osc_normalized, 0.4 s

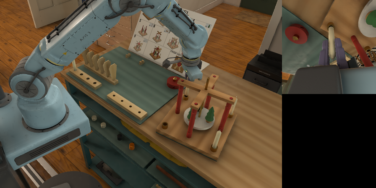R 586 -202 116, 2 -3 -100, -41 -91 2, 12. Base. Camera -30 -710 710, 45 61 -65, 81 -59 1

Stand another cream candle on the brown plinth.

[0.000, -0.007, -0.027, 0.056, 0.041, 0.000, 1.00, 0.000, 0.000, 0.000]
